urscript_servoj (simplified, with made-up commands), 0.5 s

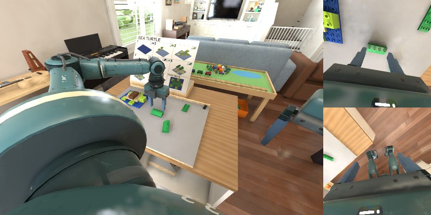R joints 104 17 -77 105 -72 103 -88, 352 -8 247, 0 0 -100, 0 -100 0, 110. L joints -19 91 14 108 89 -84 42, 363 464 65, 1 -1 -100, 41 -91 1, 61. Torso joints 327. Base. Head 52 40. Camera 81 67 465, 47 60 -64, 79 -61 0
right: servoj([1.8212, 0.2923, -1.3360, 1.8274, -1.2534, 1.7970, -1.5407])
right: rq_move(0)
left: servoj([-0.3384, 1.5827, 0.2373, 1.8794, 1.5584, -1.4614, 0.7364])
left: rq_move(114)
set_torso([0.327])
set_base([0.000, 0.000, 0.0000])
set_head([0.9102, 0.6995])

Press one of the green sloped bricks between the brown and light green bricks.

left: servoj([-0.3912, 1.6132, 0.1924, 1.8725, 1.5571, -1.3595, 0.7387])
set_base([0.000, 0.000, 0.0001])
